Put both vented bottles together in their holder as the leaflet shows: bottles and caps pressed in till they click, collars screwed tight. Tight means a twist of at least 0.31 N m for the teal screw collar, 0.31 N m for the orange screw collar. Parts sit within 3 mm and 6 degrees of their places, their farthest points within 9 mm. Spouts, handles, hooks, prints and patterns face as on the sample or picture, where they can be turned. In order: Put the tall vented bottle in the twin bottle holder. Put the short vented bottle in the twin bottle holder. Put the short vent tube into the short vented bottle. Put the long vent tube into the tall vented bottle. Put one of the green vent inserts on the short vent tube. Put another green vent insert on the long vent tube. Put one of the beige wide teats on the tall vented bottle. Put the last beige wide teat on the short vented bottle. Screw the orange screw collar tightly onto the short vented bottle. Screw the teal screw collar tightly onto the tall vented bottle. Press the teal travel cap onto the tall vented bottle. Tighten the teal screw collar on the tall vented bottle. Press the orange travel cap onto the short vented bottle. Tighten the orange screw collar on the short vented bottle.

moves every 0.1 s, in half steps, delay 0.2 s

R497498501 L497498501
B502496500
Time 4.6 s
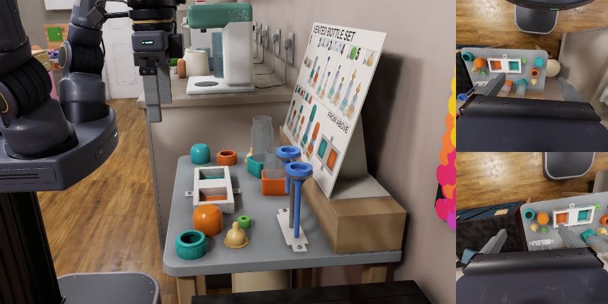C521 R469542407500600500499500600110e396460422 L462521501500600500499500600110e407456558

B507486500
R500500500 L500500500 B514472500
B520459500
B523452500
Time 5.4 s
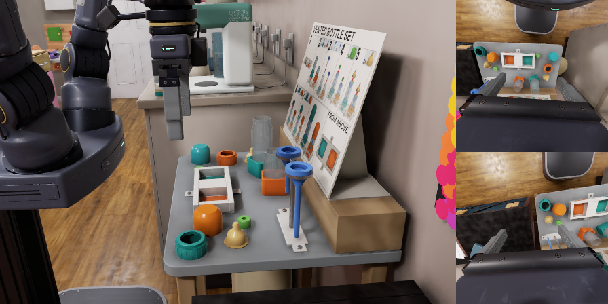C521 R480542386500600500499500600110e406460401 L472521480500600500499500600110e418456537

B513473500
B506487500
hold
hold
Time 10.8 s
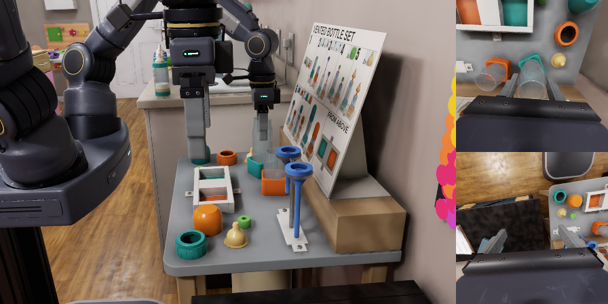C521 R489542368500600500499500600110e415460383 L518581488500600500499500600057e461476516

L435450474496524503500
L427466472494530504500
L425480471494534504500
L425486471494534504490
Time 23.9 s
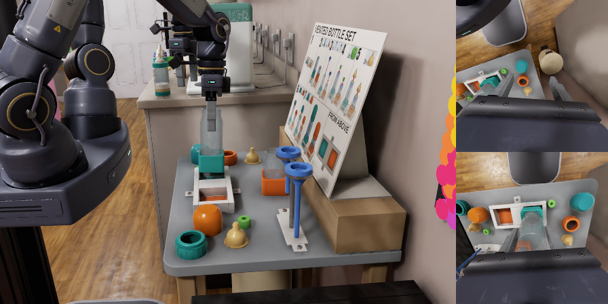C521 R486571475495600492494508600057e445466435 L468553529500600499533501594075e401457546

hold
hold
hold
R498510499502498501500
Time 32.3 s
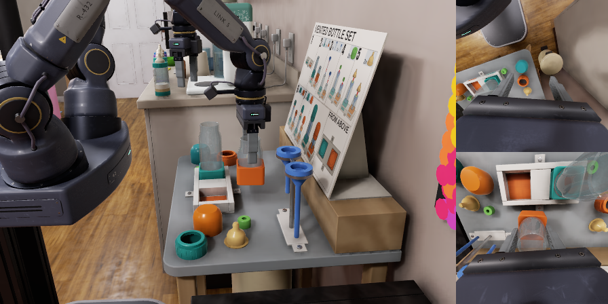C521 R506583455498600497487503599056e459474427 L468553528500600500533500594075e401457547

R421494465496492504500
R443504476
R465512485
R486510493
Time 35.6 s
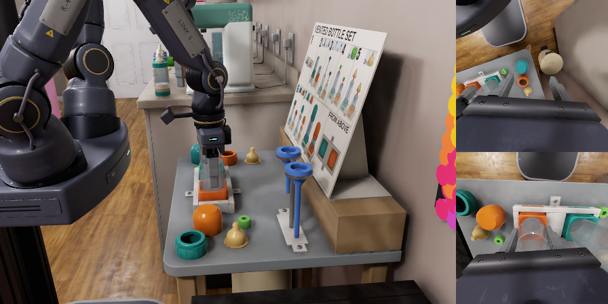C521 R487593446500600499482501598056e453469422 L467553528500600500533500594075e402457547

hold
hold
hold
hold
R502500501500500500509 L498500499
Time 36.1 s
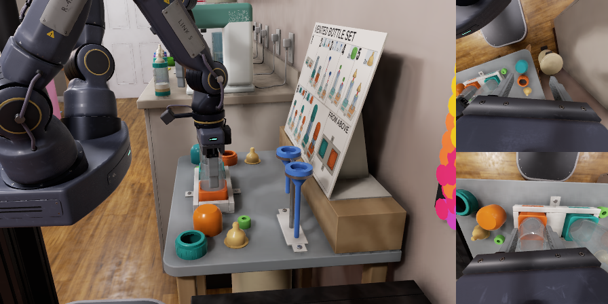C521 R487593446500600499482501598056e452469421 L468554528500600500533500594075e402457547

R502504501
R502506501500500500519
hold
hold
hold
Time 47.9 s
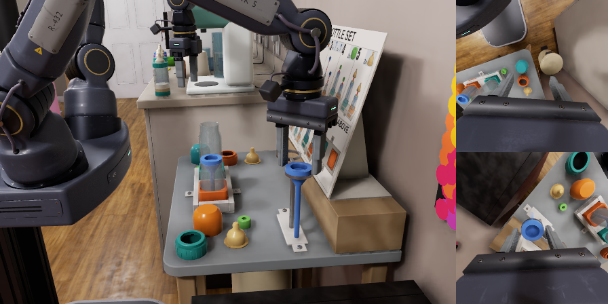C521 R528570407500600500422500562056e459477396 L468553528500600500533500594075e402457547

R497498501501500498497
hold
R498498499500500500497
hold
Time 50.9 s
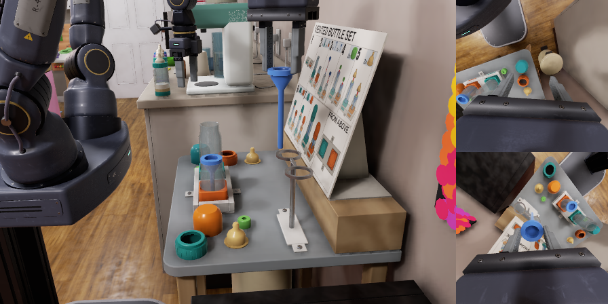C521 R519528421500600500422500562046e445465400 L468553528500600500533500594075e402457547

R436496596
R435498597
R435500595
R433504594
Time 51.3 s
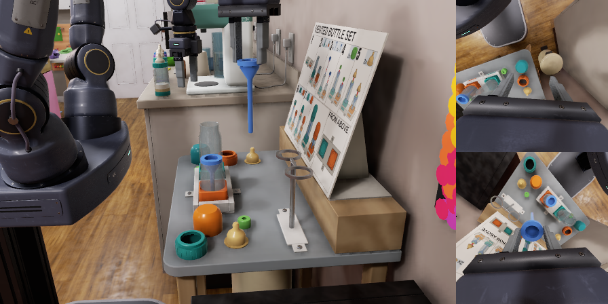C521 R507527441500600500422500562046e438461403 L468553528500600500533500594075e402457547

R435506593
R438510592
R441514587
R452524570
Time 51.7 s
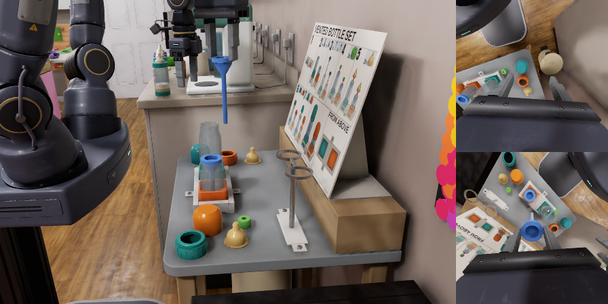C521 R494528461500600499422500562046e435459409 L468553528500600500533500594075e402457547

R466538546
R483564521
R493590505
R499604497
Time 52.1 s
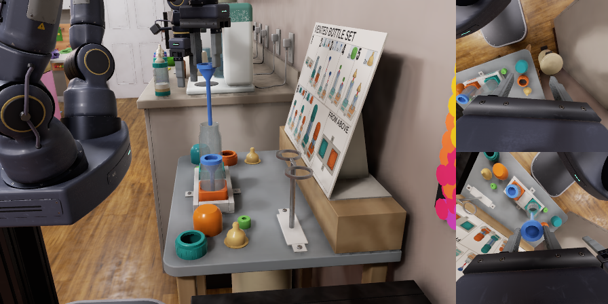C521 R485535474500600500422500562046e436459415 L468554528500600500533500594075e402457547

R499604497
R498580499
R496556498
R496526498
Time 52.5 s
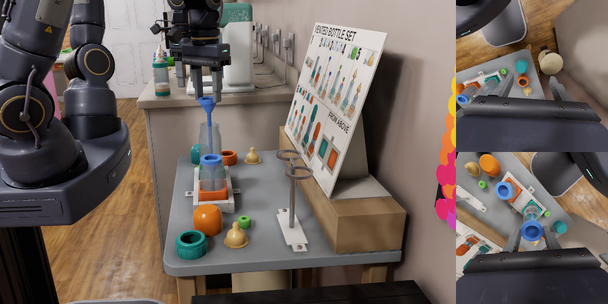C521 R485556474500600500422500562046e442461419 L468554528500600500533500594075e402457547

R499508497
hold
hold
hold
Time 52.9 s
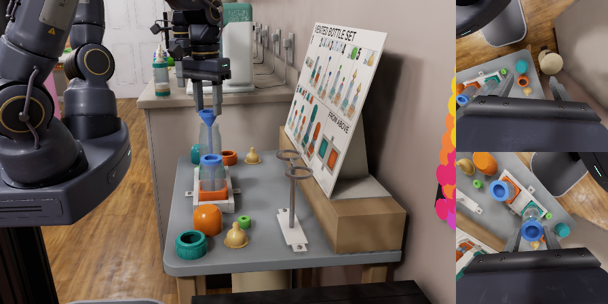C521 R485562474500600500422500562046e444463420 L468554528500600500533500594075e402457547

R496510498
R496524498
R496526498
R498518499501500498500
R499512497
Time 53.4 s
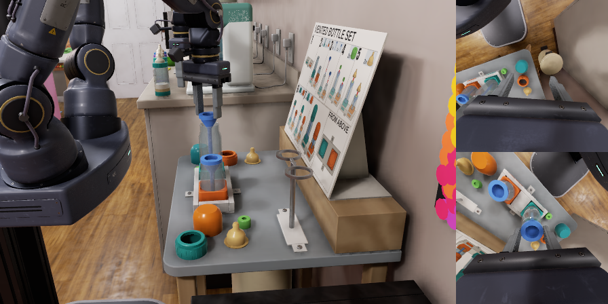C521 R485563474500600500422500562046e445464421 L468554528500600500533500594075e402457547

R498510499
R498506499
hold
hold
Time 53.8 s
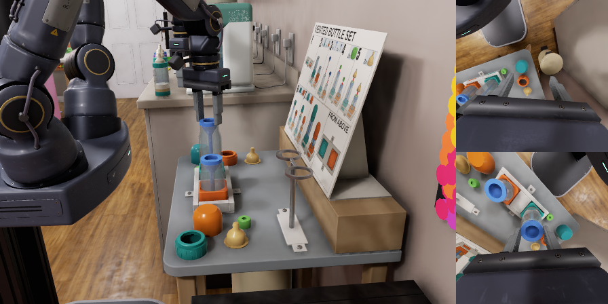C521 R485567474501600500422500562046e446464422 L468554528500600500533500594075e402457547

R498500499
R498498499500500500520
hold
hold
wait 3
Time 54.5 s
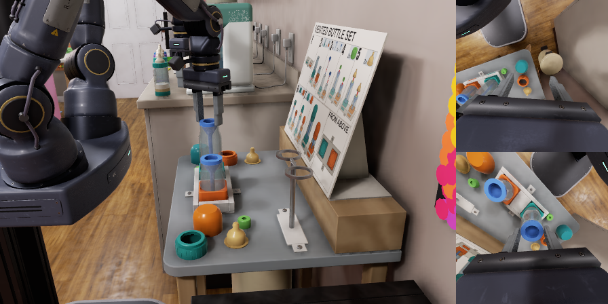C521 R485568474500600500422500562056e446464422 L468554528500600500533500594075e402457547

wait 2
R497482496500500500473
R499466493
R506462479
R514468458500502500500
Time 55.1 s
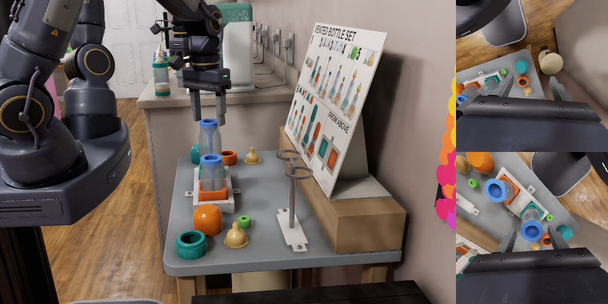C521 R485566474500600500422500562066e446464422 L468554528500600500533500594075e402457547

R522488433500506500500
R529508416500508500500
R532524409500508500500
R531534406500510500500
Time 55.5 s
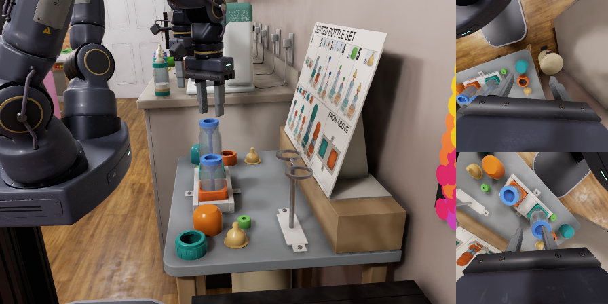C521 R488561466500600500423500564039e443462415 L468554528500600500533500594075e402457547

R531540411500510500500
R530546414500510500500
R529552416500510500500
R527558420500508500500
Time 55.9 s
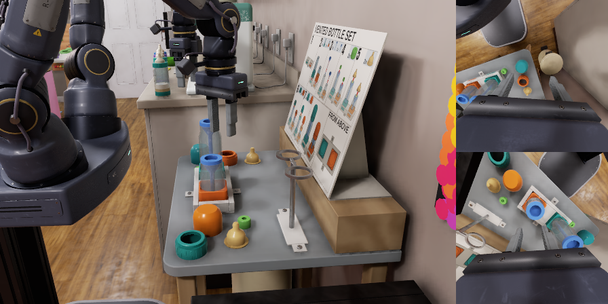C521 R495567447500600500427500569039e444463407 L468554528500600500533500594075e402457547

R526568426498508499500
R523576436498506499500
R517582453
R511584465501502498500
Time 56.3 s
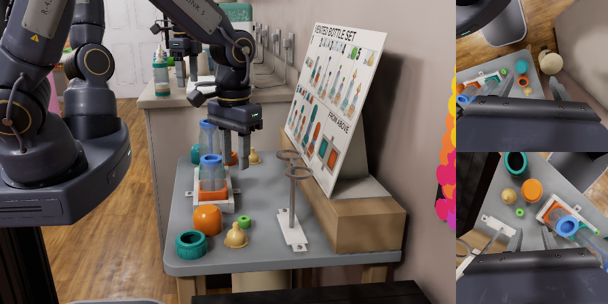C521 R501580430500600500432500573039e450468403 L468553528500600500533500594075e402457547

R505568480
R500548491
R499524497
hold
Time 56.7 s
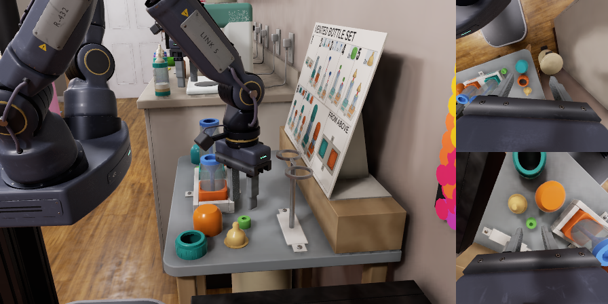C521 R503597422500600500433500575039e460476402 L468554528500600500533500594075e402457547

hold
hold
R497510501
R497524501500500500493
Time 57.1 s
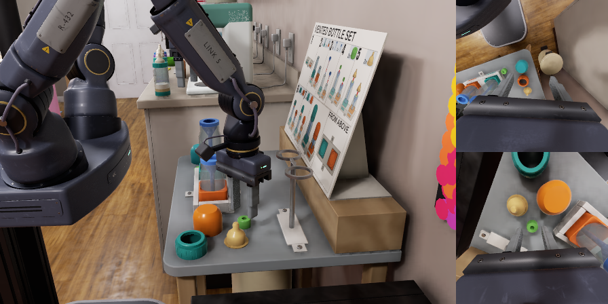C521 R504600422500600500433500575039e462478402 L468553528500600500533500594075e402457547

R498526499
R500520500
R498510499
hold
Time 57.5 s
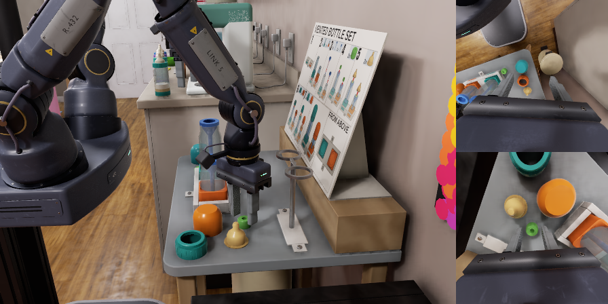C521 R504604422500600500433500575039e464480403 L468554528500600500533500594075e402457547

R497498501500500500493
hold
R499500502500500500493
R498500499
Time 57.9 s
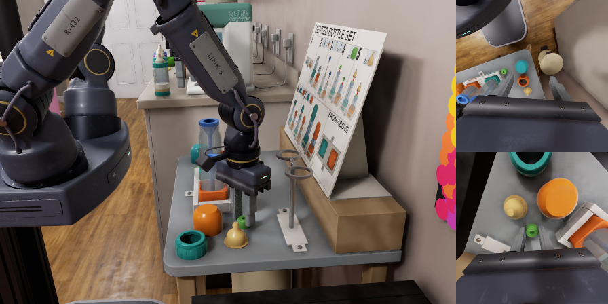C521 R503605422500600500433500575027e465481403 L468553528500600500533500594075e402457547

hold
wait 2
R498480499
R497458501
R495428506
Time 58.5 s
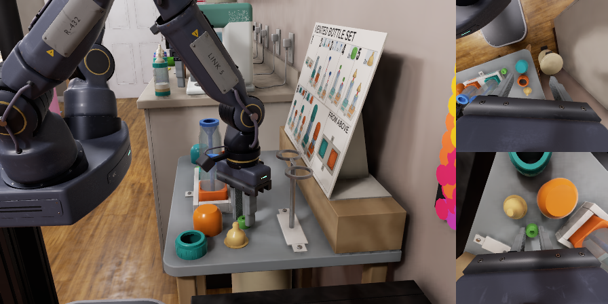C521 R503605422500600500433500575026e465481403 L468554528500600500533500594075e402457547

R491406509
R484396519
R475400532
R463414551
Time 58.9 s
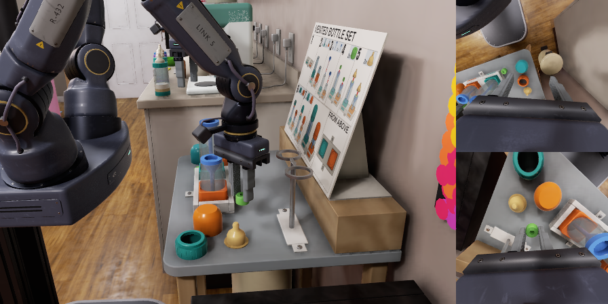C521 R502589423500600500433500575026e457473401 L468553528500600500533500594075e402457547

R453434563
R445458573
R444476572
R456496556
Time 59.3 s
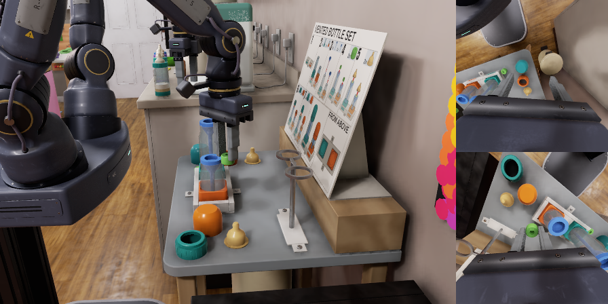C521 R494573435500600500433500575026e444464403 L468554528500600500533500594075e402457547

R470506537
R485508517
R496504504
hold
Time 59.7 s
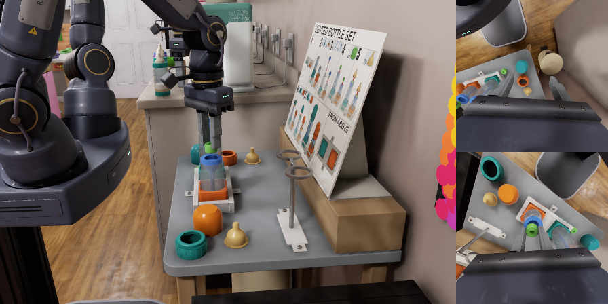C521 R487572446500600500433500575026e441462407 L468554528500600500533500594075e402457547

hold
hold
R498508499
R498516499
R498518499500506500500
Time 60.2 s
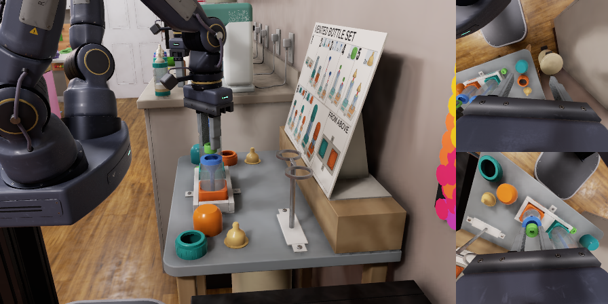C521 R487573446500600500433500575026e442462408 L468554528500600500533500594075e402457547

R498512499501516498500
R498508499501528498500
R498506499500534500500
R498508499500538500500
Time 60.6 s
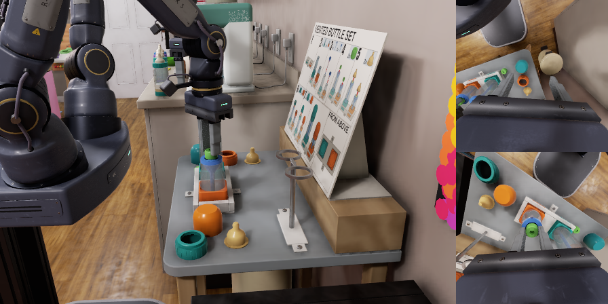C521 R487576446500600500439500579026e443463409 L468554528500600500533500594075e402457547

R499510497500534500500
R498512499500522500500
R498512499
R498508499
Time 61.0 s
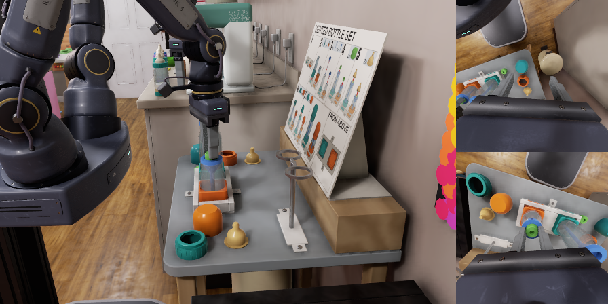C521 R487578446500600500459500591026e444463411 L468554528500600500533500594075e402457547

hold
hold
R498504499
R498498499500500500520
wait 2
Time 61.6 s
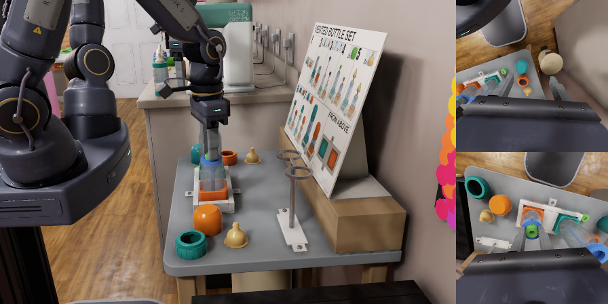C521 R487578446500600500463500593026e444463412 L468554528500600500533500594075e402457547

hold
hold
hold
R497484496 L501512489501504498464
R496466491 L503526477499512497500
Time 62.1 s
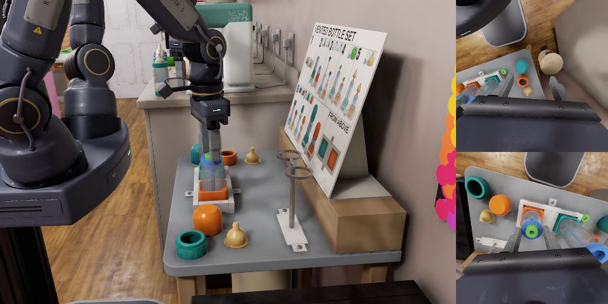C521 R487578446500600500463500593046e444463412 L468553528500600500533500594075e402457547

R488454470 L507546459498526495500
R480452445 L512562445496538491500
R471454423 L514572433494550490500
R469460415 L514572431492556489500
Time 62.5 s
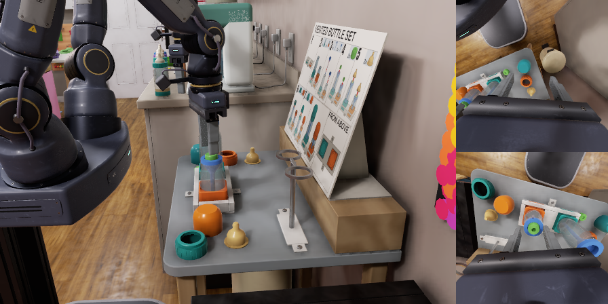C521 R486572444501600500463500593046e439461409 L469559524501600499542500591070e407459550

R465464409500502500500 L514572428488564487500
R466466407 L514572428487568489500
R466466407499502502500 L512572428487564491500
R466466407 L511574429486560493500e609572514
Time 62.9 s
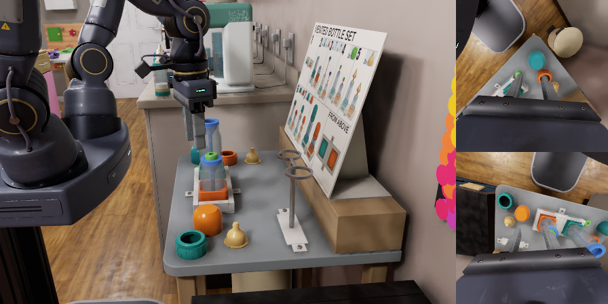C521 R480564427501600501463500593046e424457397 L472575510507599492574500567039e426467559

R467468410 L510572436487550494500e599572503
R469470415 L508572444491540496500e592570490
R475476434 L506558461495522497500e566552484
R484484456 L504538479498510499500e540532487
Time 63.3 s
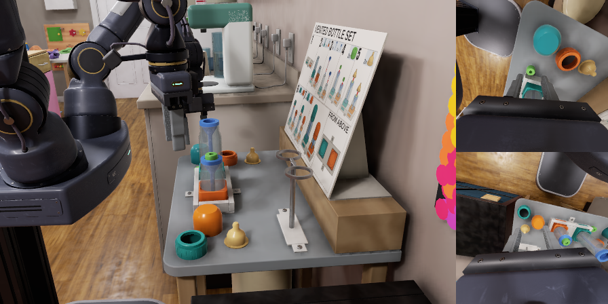C521 R473557407500600501464499593046e408456389 L474590495505598479596501529039e448481561

R490492479 L501520494
R496496494
hold
hold
